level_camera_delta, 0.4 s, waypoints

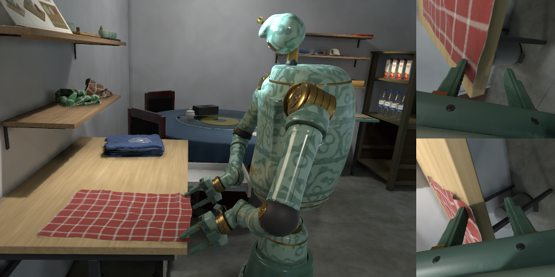R -41 613 1242, -83 56 -4, 56 83 1, 56. L -35 613 924, -83 55 -3, 55 83 2, 56. Base. Camera 1397, 1 26 97, 100 -5 0

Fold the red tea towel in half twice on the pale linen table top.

R506500500500500498487 L508498500501500498488 B500500500
